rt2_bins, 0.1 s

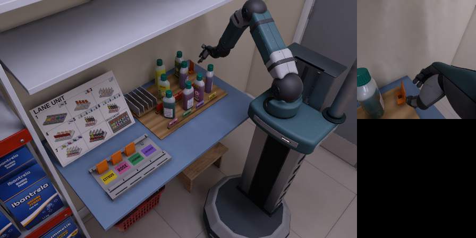R -121 -631 996, 32 -50 -81, -84 -55 1, 35, tips 15 22 124, 21 72 125, 4 72 125. Base. Camera 963 371 2022, -46 -51 -72, -74 67 1

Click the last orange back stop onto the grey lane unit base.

0 128 117 123 137 122 127 160 128 128 128 128 128 128 128 128 128 128 128 128
